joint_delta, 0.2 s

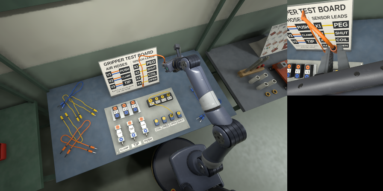R joints -3 28 51 8 64 -14, 673 64 373, 60 16 -78, 26 -96 0, 12. Torso joints 438. Base. Camera 247 379 1086, 35 -16 -92, -34 -94 3

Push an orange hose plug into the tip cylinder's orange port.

R501500501501499499488 B498544500
